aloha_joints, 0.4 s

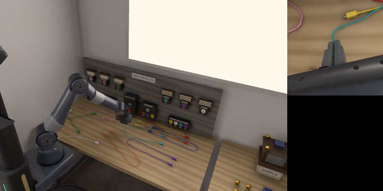R joints 36 41 87 37 37 -74, 545 -250 72, 49 9 -87, 19 -98 1, 2. Torso joints 425. Base. Camera -563 -925 1037, 78 38 -49, 46 -89 4
[0.623, 0.710, 1.516, 0.638, 0.640, -1.286, 0.02, 0.425, 0.000, 0.000, 0.000]

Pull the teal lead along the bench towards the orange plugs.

[0.534, 0.779, 1.553, 0.589, 0.605, -1.335, 0.00, 0.425, 0.000, 0.000, 0.000]
